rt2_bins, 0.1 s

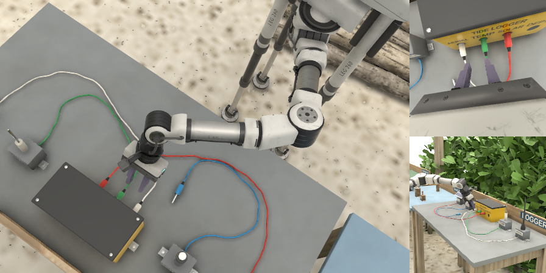R 903 -114 93, 47 5 -88, 9 -100 -1, 32. Base. Camera 1099 118 1236, -35 -14 -93, -61 78 11

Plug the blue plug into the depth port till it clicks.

0 114 138 127 128 127 131 182 128 128 128
